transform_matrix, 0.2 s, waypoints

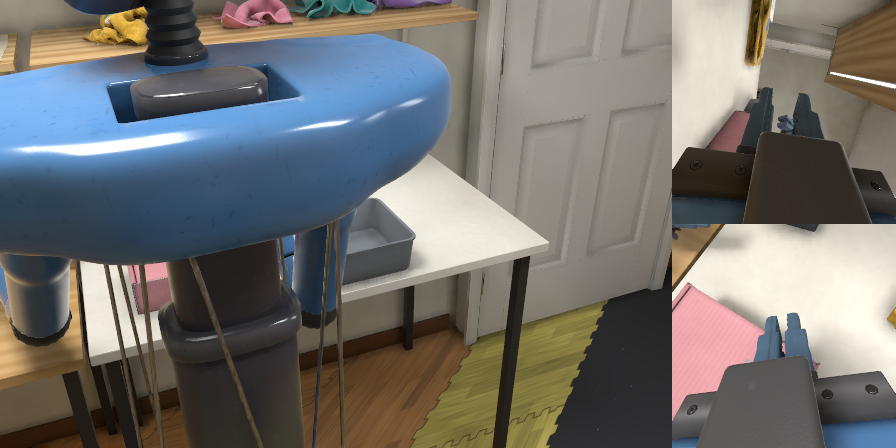R 535 -89 916, 59 49 -64, 64 -77 0, 9. L 642 147 882, 32 -95 1, 0 1 100, 24. Base. Camera -826 118 1584, 82 -31 -48, -37 -93 -3
right matrix: 0.492 0.639 0.591 0.535 0.412 -0.769 0.489 -0.089 0.767 0.003 -0.642 0.916; gripper: 0.009
left matrix: 0.947 -0.002 0.320 0.642 0.320 0.008 -0.947 0.147 -0.001 1.000 0.008 0.882; gripper: 0.024
base: 0.000 0.000 0.000

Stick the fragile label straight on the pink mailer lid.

right matrix: 0.492 0.640 0.590 0.536 0.412 -0.769 0.490 -0.089 0.767 0.002 -0.642 0.916
left matrix: 0.945 -0.001 0.326 0.679 0.326 0.003 -0.945 0.138 0.000 1.000 0.003 0.867
